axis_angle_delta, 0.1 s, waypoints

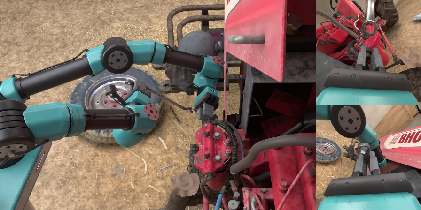R 549 256 1094, -8 100 -2, 64 7 76, 12. L 765 308 905, 9 -100 0, -54 -5 -84, 16. Camera 836 -598 1972, -18 65 -74, 98 17 -9

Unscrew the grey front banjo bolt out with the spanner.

right position: 0.0 0.0 0.0; rotation: -0.30 0.76 0.58 0.4; gripper: 0.0
left position: 0.3 0.0 0.3; rotation: -0.07 1.00 0.00 15.0; gripper: 2.3
